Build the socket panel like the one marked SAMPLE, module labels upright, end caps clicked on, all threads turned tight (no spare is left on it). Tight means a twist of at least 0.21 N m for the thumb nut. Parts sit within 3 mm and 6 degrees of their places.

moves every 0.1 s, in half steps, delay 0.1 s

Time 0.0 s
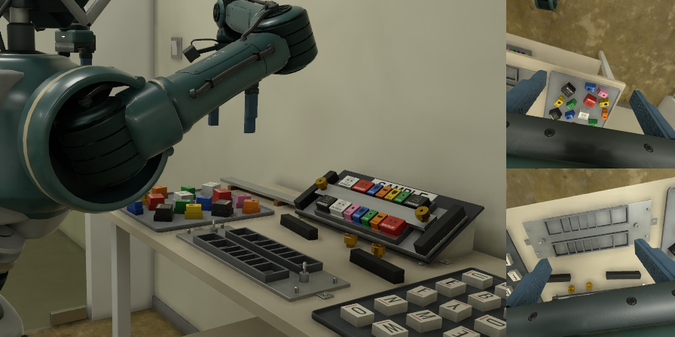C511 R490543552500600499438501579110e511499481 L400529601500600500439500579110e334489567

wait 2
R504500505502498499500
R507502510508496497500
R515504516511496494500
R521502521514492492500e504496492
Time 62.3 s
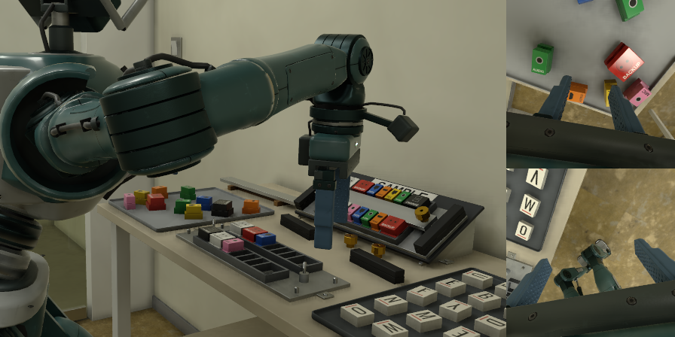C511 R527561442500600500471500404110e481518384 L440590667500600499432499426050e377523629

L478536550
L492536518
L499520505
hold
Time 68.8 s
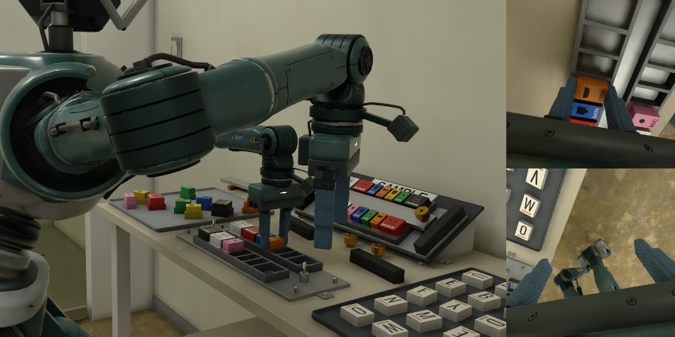C511 R527561442500600500471500404110e481518384 L514603560500600499417500444045e464552616

L500500500
L500486500
L500460500
L495438515500504500500
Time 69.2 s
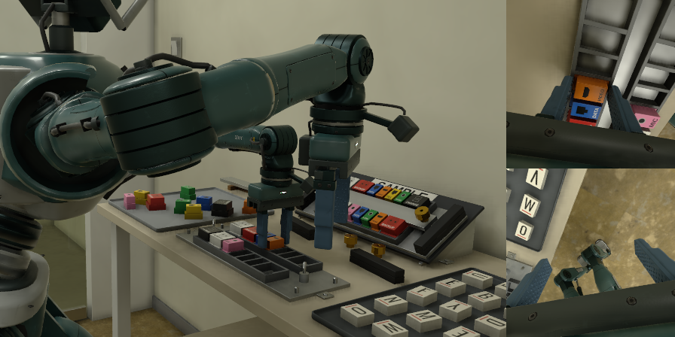C511 R527561442500600500471500404110e481518384 L514600560500600499417500444047e464551617

L482430538500510500500
L468444569500518500500
L455472595500526500500
L445494610498532501500
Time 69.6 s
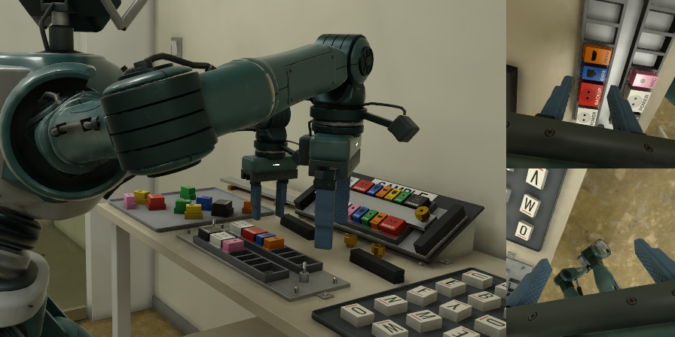C511 R527561442500600500471500404110e481518384 L508589573501600500411501454047e455545625

L444500615499532503500
L444500615501532502500
L444500615501532502500
L444500612500534500500
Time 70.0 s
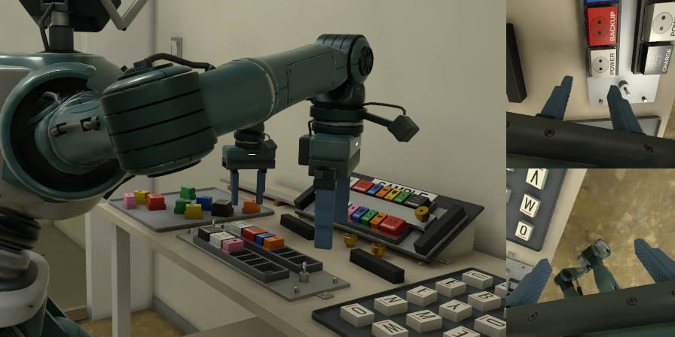C511 R527561442500600500471500404110e481518384 L496589596500600500403500476047e432541636

L444500612500534500500
L444500615501532502500
L445500617501532502500
L445500614500534500503
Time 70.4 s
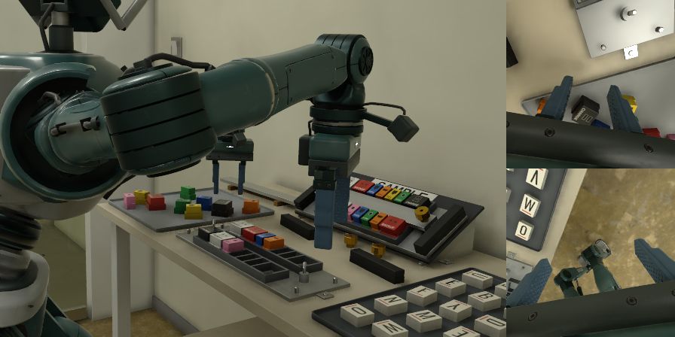C511 R527561442500600500471500404110e481518384 L484589620500600500400500499047e411536638

L444500612500534500500
L445504610500532500500
L449512600499530503500
L461524577501522502500
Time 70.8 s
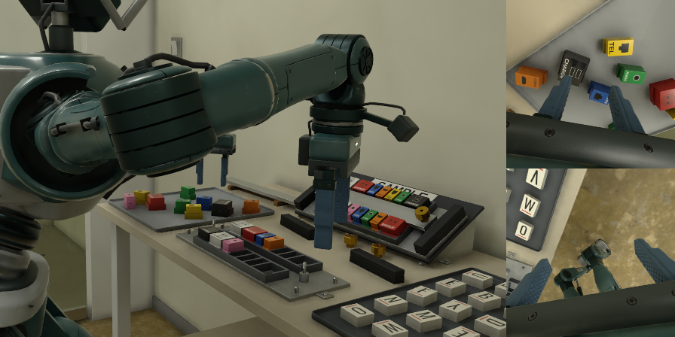C511 R527561442500600500471500404110e481518384 L473590643500600499402500521050e398532637

L479536544501514502500
L492534518
hold
L500504500
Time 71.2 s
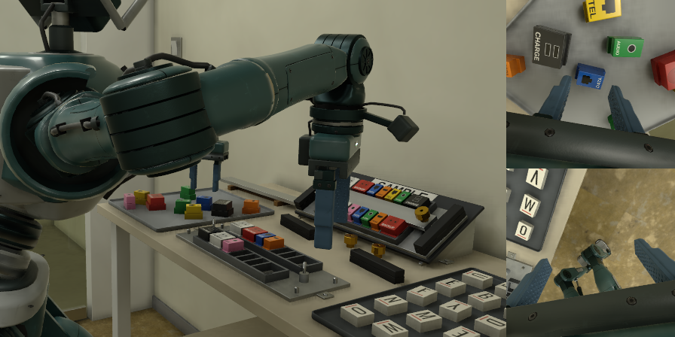C511 R527561442500600500471500404110e481518384 L470596649499600500404500527050e397531637

hold
L500500500
L500510500
L500526500500502500500
L502538499
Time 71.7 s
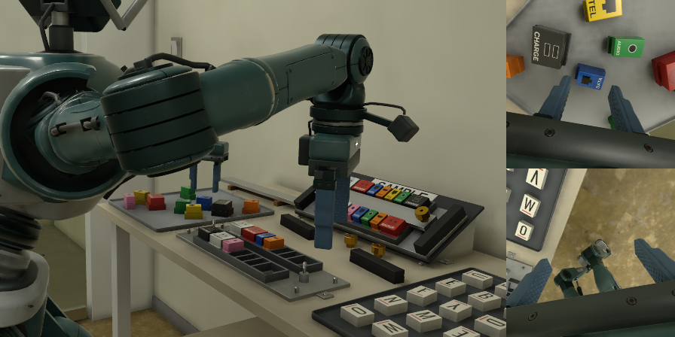C511 R527561442500600500471500404110e481518384 L470597649500600500404500527050e397532637

L500538500499502498500
L500528500
hold
L502504499
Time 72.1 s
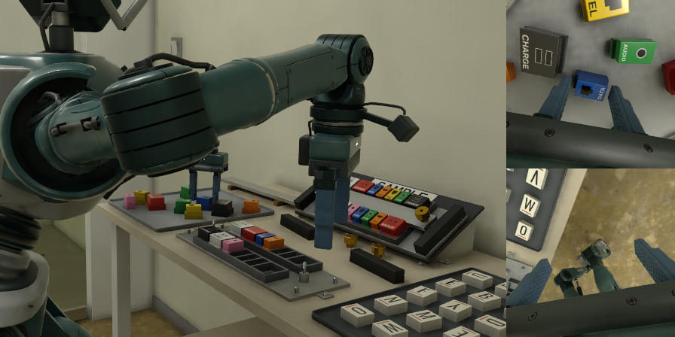C511 R527561442500600500471500404110e481518384 L470604649500600500404500528050e398532637

hold
L500500500500500500476
hold
hold
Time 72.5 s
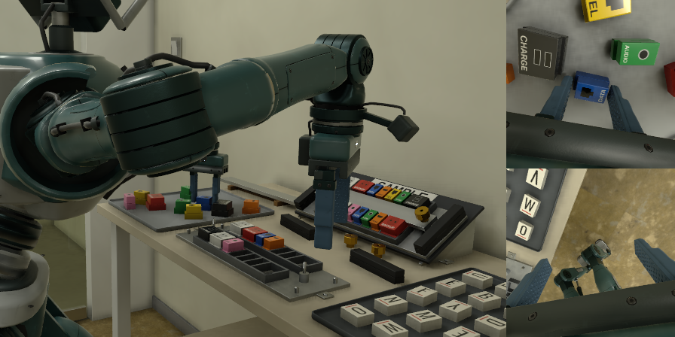C511 R527561442500600500471500404110e481518384 L470604649500600500404500528038e398532637

hold
hold
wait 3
L500474500
L502446499
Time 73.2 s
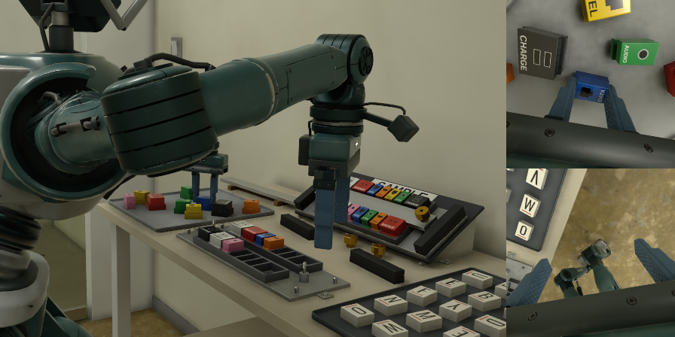C511 R527561442500600500471500404110e481518384 L470604649500600500404500528036e398532637

L504422491500498500500
L507416475501494502500
L516438440501484502500
L526468404500476500500
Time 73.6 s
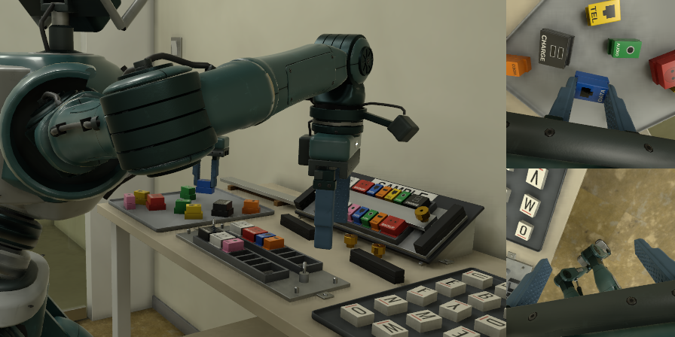C511 R527561442500600500471500404110e481518384 L471588645500600500403500525036e397531637

L533492384500470500500
L533498380500470500500
L531500381500470500500e555516508
L531502381499470498500e563518505
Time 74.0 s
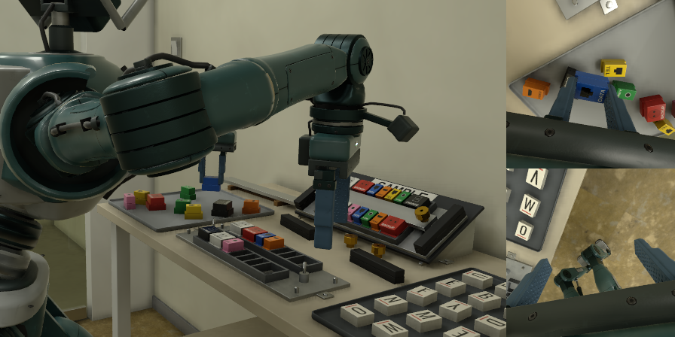C511 R527561442500600500471500404110e481518384 L478586622500600501400500505036e406534638

L531500381499468498500e579516501
L531500381500468500500e592522496
L533498380500468500500
L530502379500468500500
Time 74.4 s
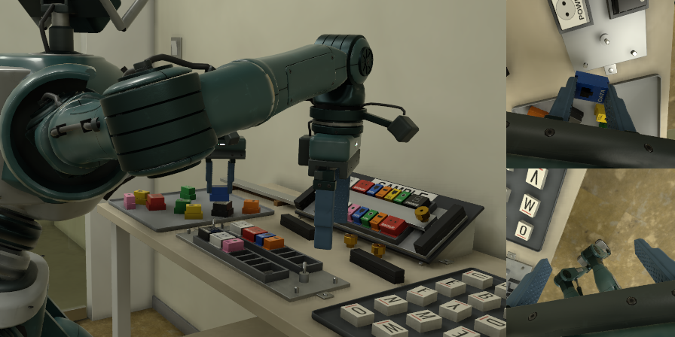C511 R527561442500600500471500404110e481518384 L484586597500600501401500483036e425539637

L530502379499468498500
L531500381499470498500
L531498381499470498500
L532500383500468500500
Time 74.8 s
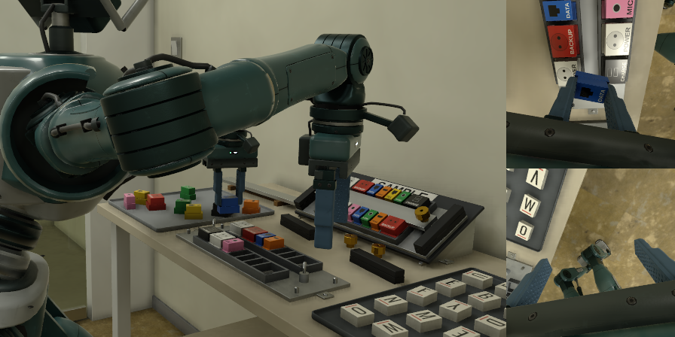C511 R527561442500600500471499404110e481518384 L490586572500600500407500462036e448544629

L529506389500470500500
L525516403500474500500
L516528435499484498500
L507536468499492498500
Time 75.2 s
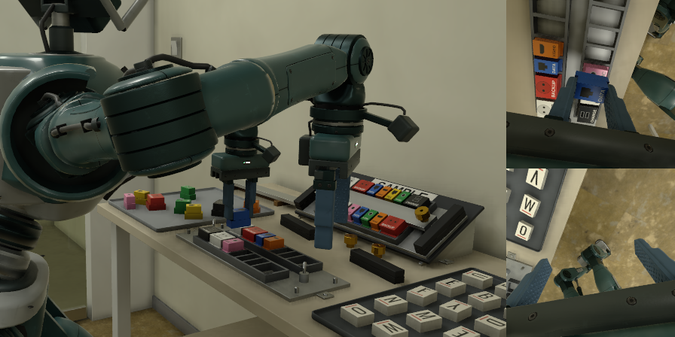C511 R527561442500600500471500404110e481518384 L496588550499600500416500445036e466548616

L502528492
hold
hold
hold
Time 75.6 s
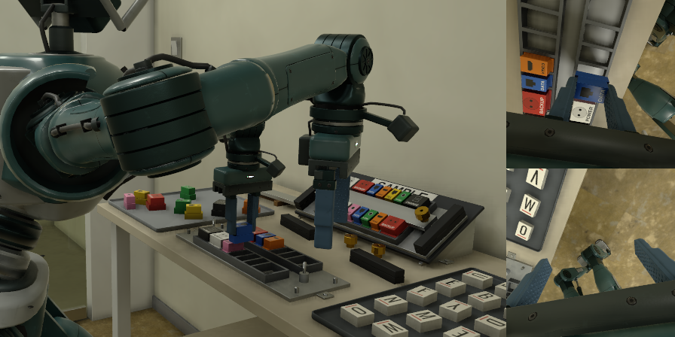C511 R527561442500600500471500404110e481518384 L497592548500600500418500443036e466550616

L500516500
L499534498
L499540498
L500534500
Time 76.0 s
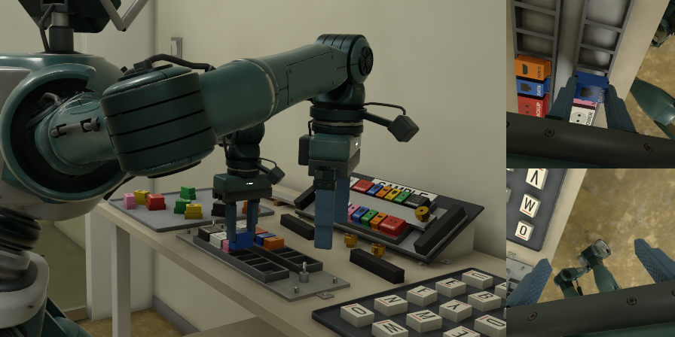C511 R527561442500600500471500404110e481518384 L497598548500600500418500443036e465552615

L500528500
L500526500
L500516500
L500506500
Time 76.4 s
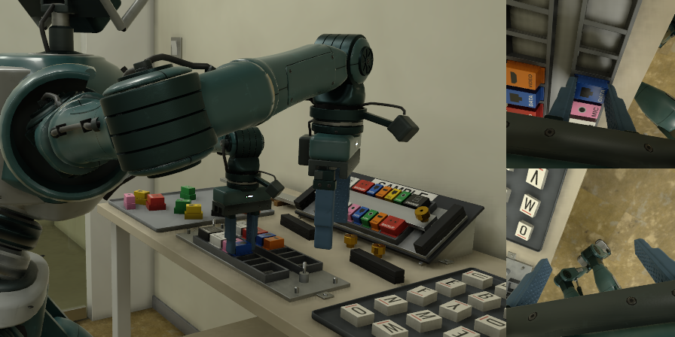C511 R527561442500600500471500404110e481518384 L497603548500600500418500443036e464554615

hold
hold
L500500500500502500511
hold
hold
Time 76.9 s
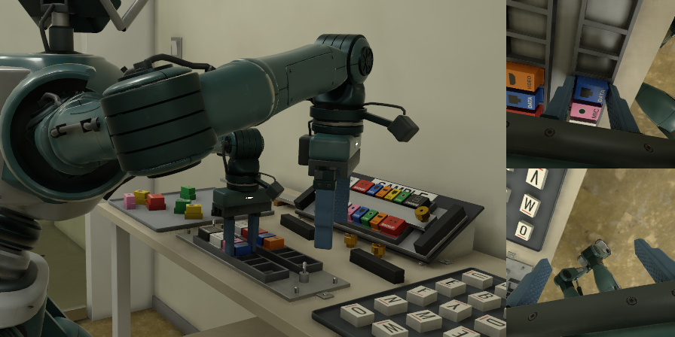C511 R527561442500600500471500404110e481518384 L497603548500600500417500444047e464554615

hold
L500486500
L500462500
L497442511499488498500
L487432533500466500500
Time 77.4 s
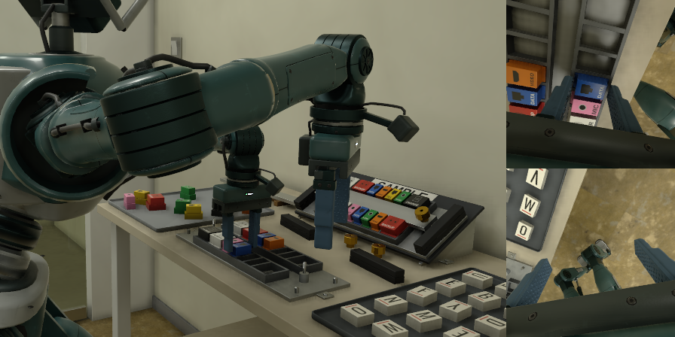C511 R527561442500600500471500404110e481518384 L496598548500600500417500444047e464552616

L477444561500442500500
L468472585500420500500
L462494598501406502500e404480566
L459500602501402502500
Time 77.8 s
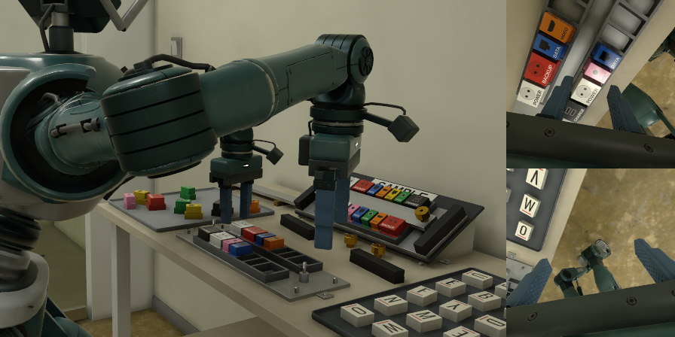C511 R527561442500600500471500404110e481518384 L491589562501600500451500413047e450547627

L459500602501402502500
L459500602501402502500
L459500602503402501500
L459500602503404501500
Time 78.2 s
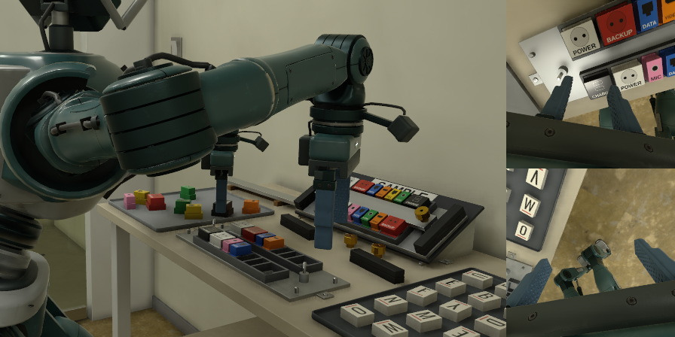C511 R527561442500600500471500404110e481518384 L483589583500600499519499402047e427542637

L459500602502404499500
L460500603502402499500
L459500602501402502500
L459500602501402502500
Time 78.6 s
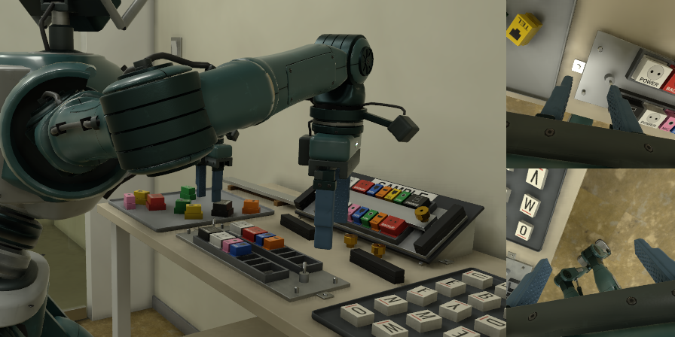C511 R527561442500600500471500404110e481518384 L474589604501600500578499438047e405534638

L461506596503408501500
L465512587503416501500
L473524566500436500500
L485534538500464500500
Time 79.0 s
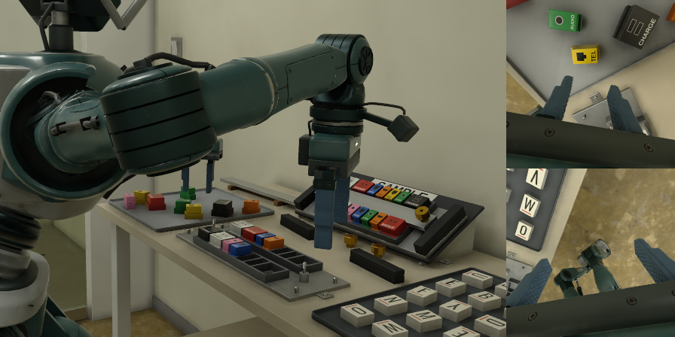C511 R527561442500600500471500404110e481518384 L467590623500600500600500497047e392528635

L493534516503486501500
L499518503503496501500
L500504500
hold
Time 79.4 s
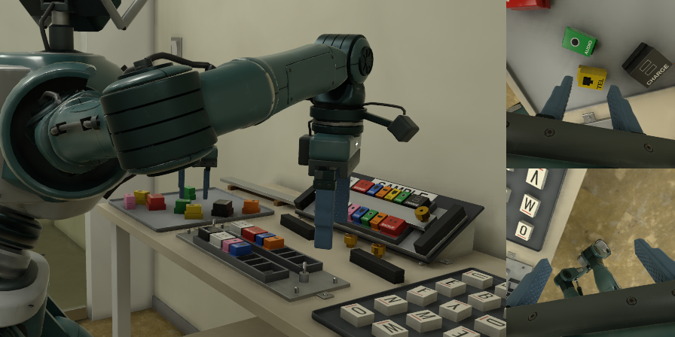C511 R527561442500600500471500404110e481518384 L465596627500600500600500508047e392528635

hold
L502516499500496500500
L503534498500492500500
L503542498
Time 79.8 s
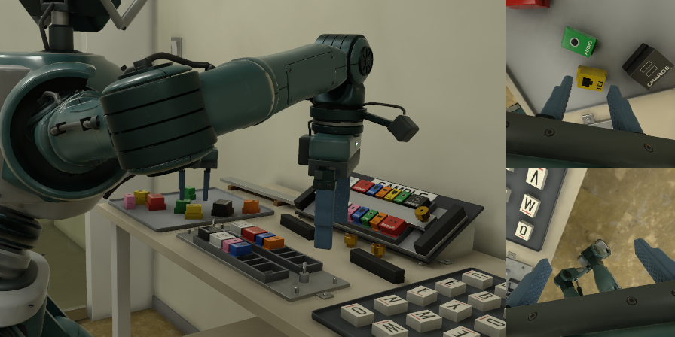C511 R527561442500600500471500404110e481518384 L466599627500600500599500511047e393529636

L500536500
L500522500
hold
hold
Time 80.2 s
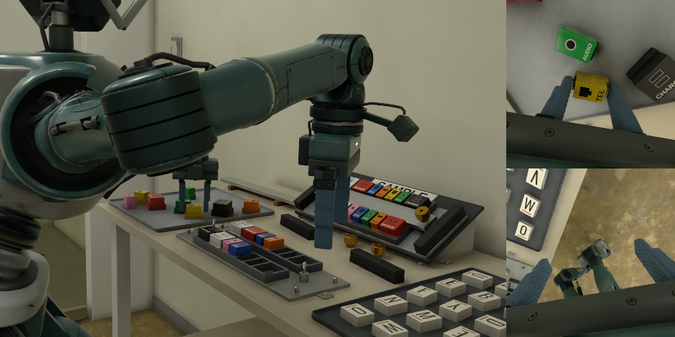C511 R527561442500600500471500404110e481518384 L466604626500600500599500511047e394530636

L500500500500500500479
hold
hold
hold
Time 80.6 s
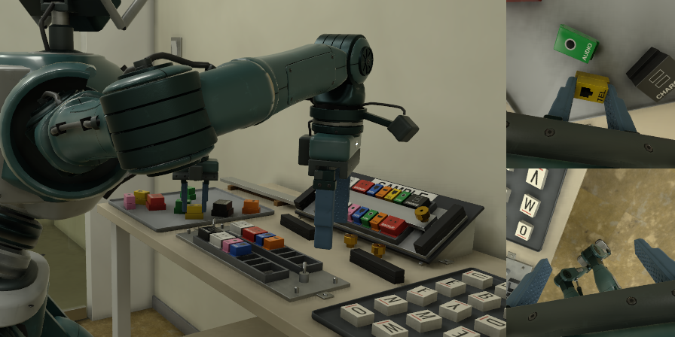C511 R527561442500600500471500404110e481518384 L466604626500600500599500511036e394530636

hold
hold
L500472500
L501442497
L507418489500510500500
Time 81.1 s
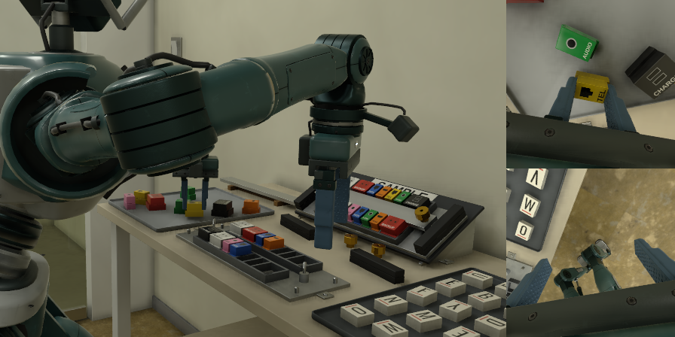C511 R527561442500600500471500404110e481518384 L466598626500600500599500511036e393529636

L520414475500526500500
L541440447498558501500
L558474421498586501500
L568496406498600501500e601542516
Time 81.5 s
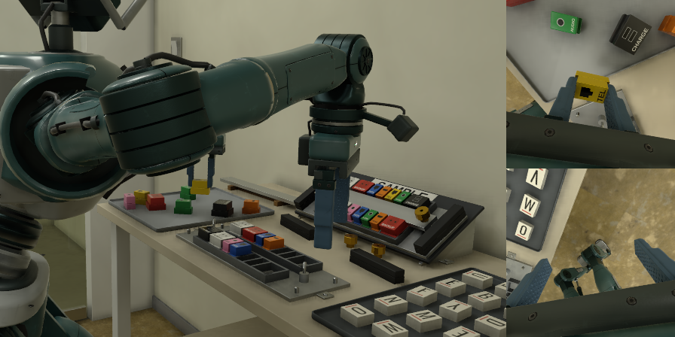C511 R527561442500600500471500404110e481518384 L473586616500600500597500474036e401533637

L571500402497602499500
L571498402499602498500
L570502400497602499500
L571500402497602499500
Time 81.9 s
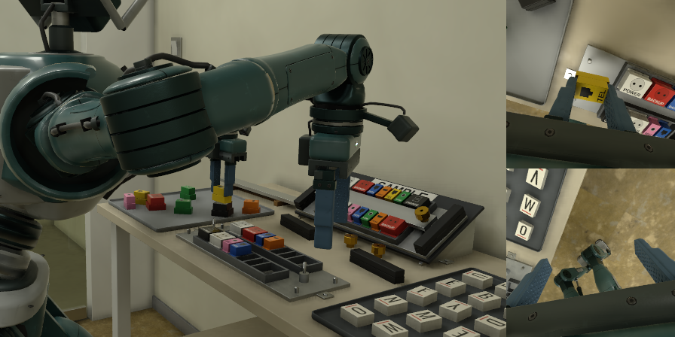C511 R527561442500600500471500404110e481518384 L488586596500600500554500416036e426541637

L569500403498602501500
L569500403500602500500
L569502403499602498500
L569502403497602499500
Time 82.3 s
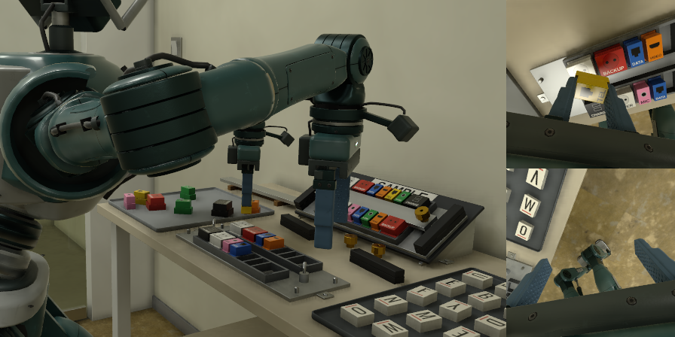C511 R527561442500600500471499404110e481518384 L502586576500600500484500401036e450546628

L567502404497602499500e595498436
L562506411498596501500
L555512423499584498500
L536528447499556498500
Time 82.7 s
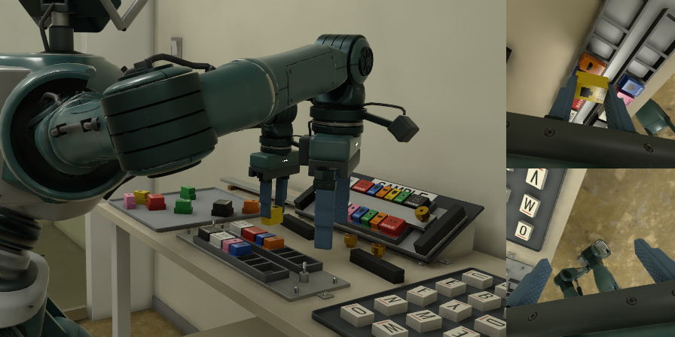C511 R527561442500600500471500404110e481518384 L515587558499600500425500433036e468545614

L519536473499528498500
L505530493
L502510499500502500500
L498502501
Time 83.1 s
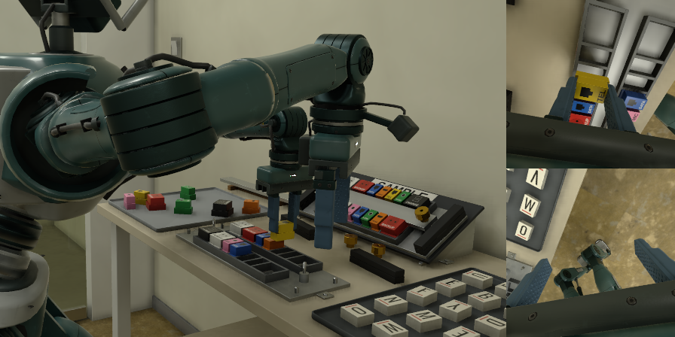C511 R527561442500600500471500404110e481518384 L517592554500600500418500443036e470548611

hold
hold
hold
L500516500497500499500
L502534499
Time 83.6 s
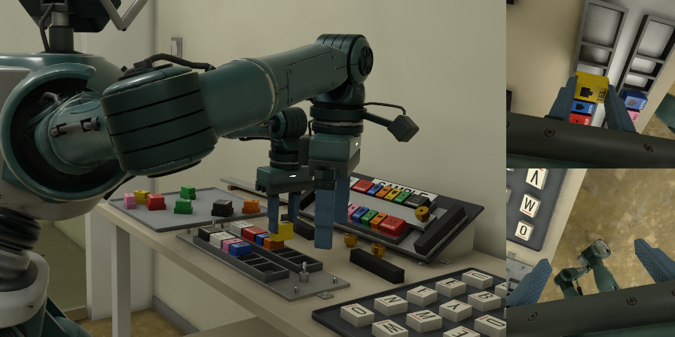C511 R527561442500600500471500404110e481518384 L517593554500600500418500443036e470548612

L502540499
L500534500499500498500
L500530500
L498528501
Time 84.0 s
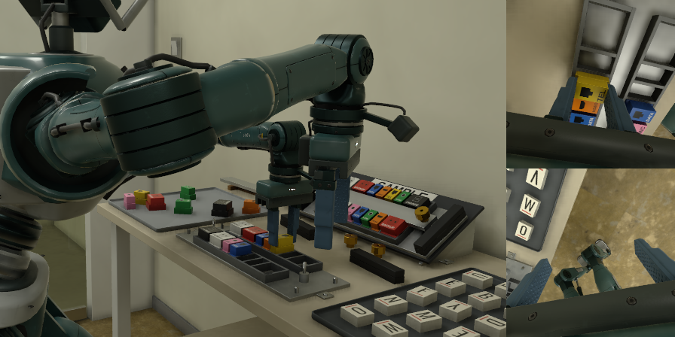C511 R527561442500600500471500404110e481518384 L518601554501600499418500443036e469552612

L500516500
hold
hold
L500504500501500502511
hold
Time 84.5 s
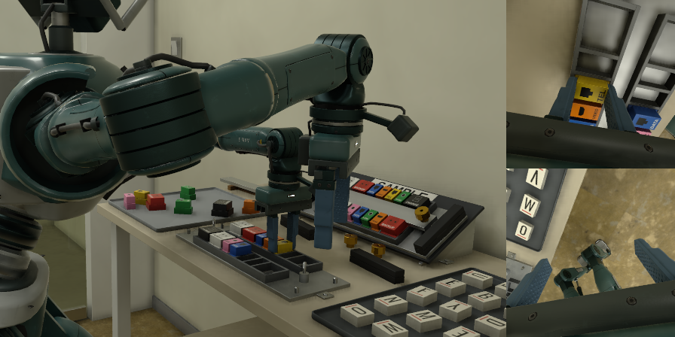C511 R527561442500600500471500404110e481518384 L518603554501600499418500443036e469552612

L500502500
hold
L500496500
L500472500
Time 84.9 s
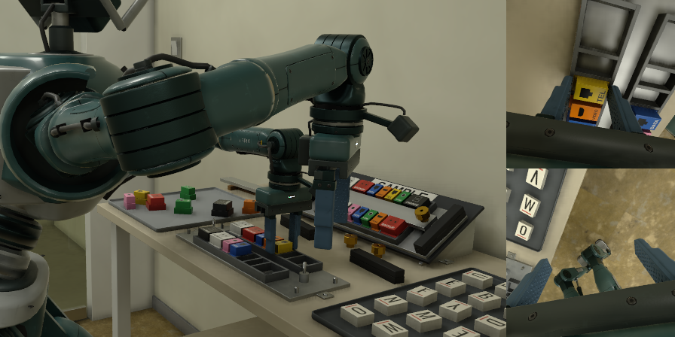C511 R527561442500600500471500404110e481518384 L517603554500600499418500443047e469552611

L498444504499496498500
L484432525500478500500
L465436552500456500500
L444460583501434502500
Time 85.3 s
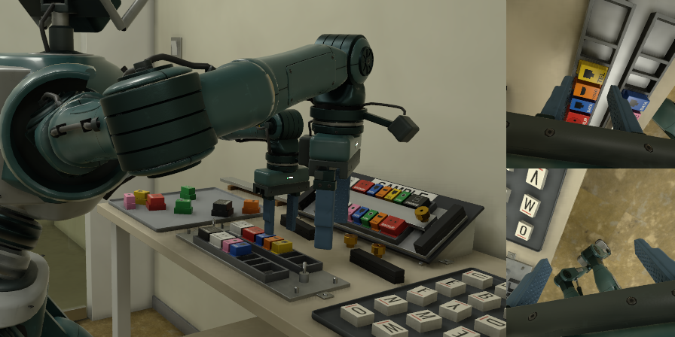C511 R527561442500600500471500404110e481518384 L514591559501600499427500431047e466547616

L430484600501418502500
L424500608501410502500
L424502608500408500500
L422500609501408502500
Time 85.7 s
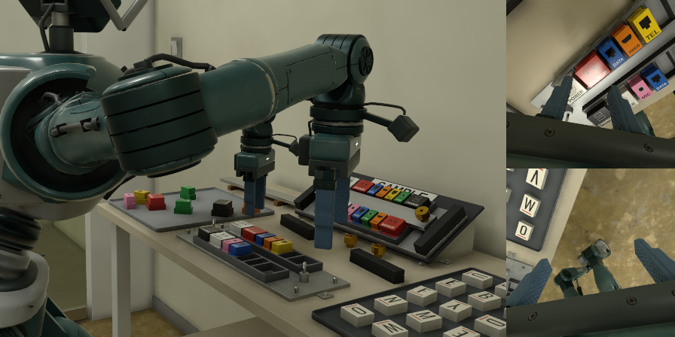C511 R527561442500600500471500404110e481518384 L499589581501600499480500402047e444546631

L423500606501410502500
L424500608501410502500
L424500608501410502500
L422500609501410502500
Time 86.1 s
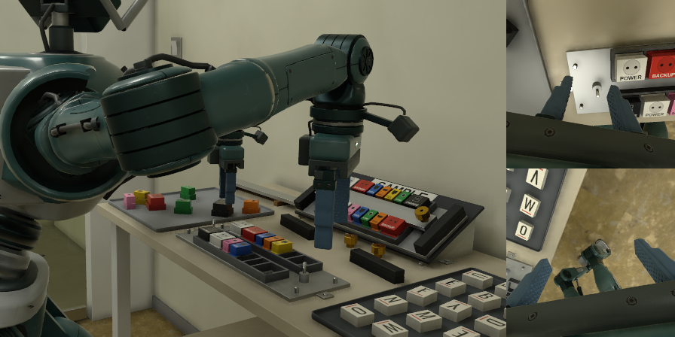C511 R527561442500600500471500404110e481518384 L483589603501600499544499410047e417539638

L422500609501410502500
L424500608503410501500
L425500607503410501500
L429506598501418502500
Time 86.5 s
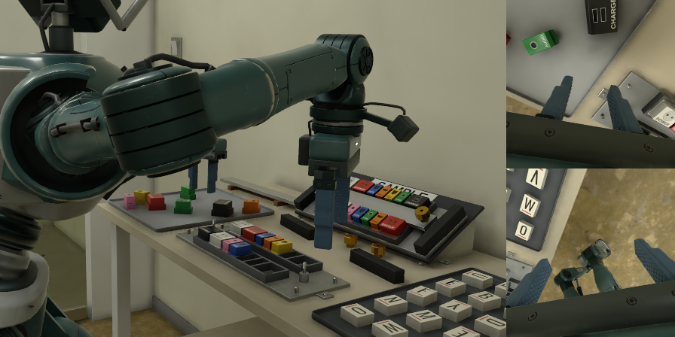C511 R527561442500600500471500404110e481518384 L467589625500600500589500455047e393529636

L439514586501430502500e440472479
L458530556501454502500
L479538528503476501500
L493530508
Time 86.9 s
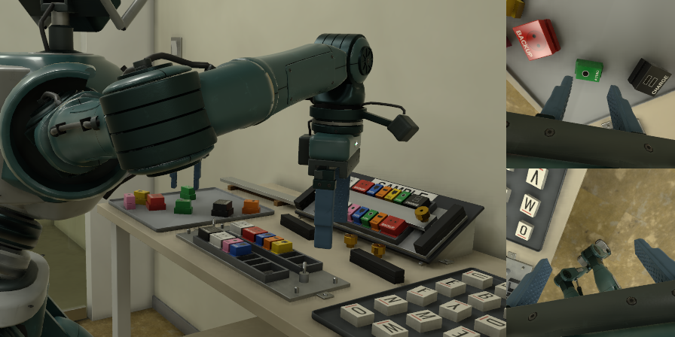C511 R527561442500600500471500404110e481518384 L458594638500600500599500490047e385525633

hold
L500502500500500500500
hold
L500502500
L501516497
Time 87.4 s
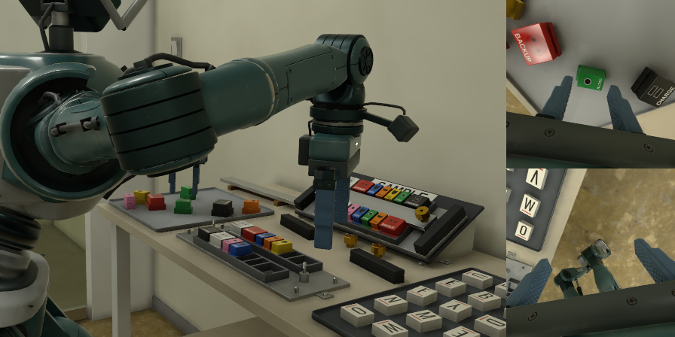C511 R527561442500600500471500404110e481518384 L458596638500600500600500491047e385525633

L501532497500498500500
L499540498
L500536500
L500522500
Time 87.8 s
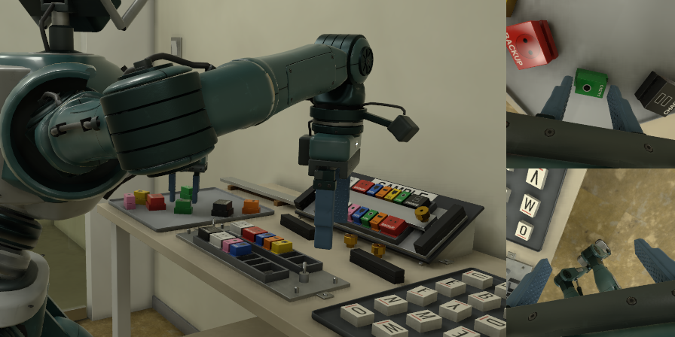C511 R527561442500600500471500404110e481518384 L458603638500600500600500492047e387526633

hold
L500500500
L500500500500500500479
hold
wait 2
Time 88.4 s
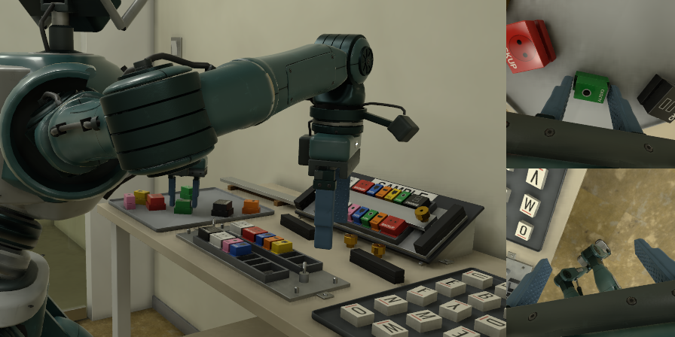C511 R527561442500600500471500404110e481518384 L458604638500600500600500492045e387526633

hold
hold
hold
hold
L502474499
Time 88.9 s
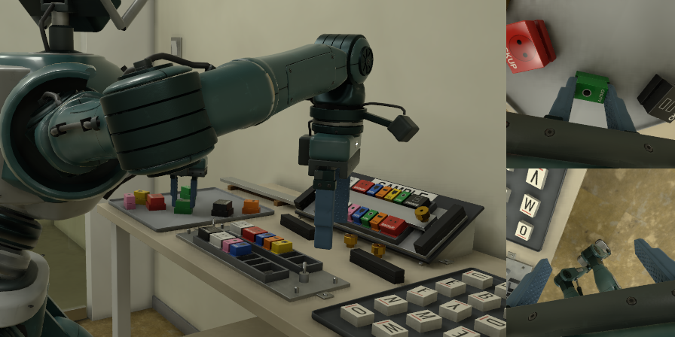C511 R527561442500600500471500404110e481518384 L458604638500600500600500492036e387526633

L501446497500502500500
L506420490500508500500
L511414475498518501500
L527436443497542499500
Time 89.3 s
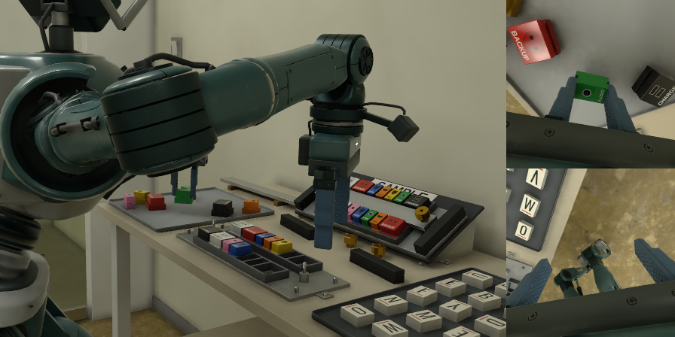C511 R527561442500600500471500404110e481518384 L459592636500600500599500488036e385524633

L541470410497566499500
L550492391500582500500
L552500385500584500500
L552502385498584501500
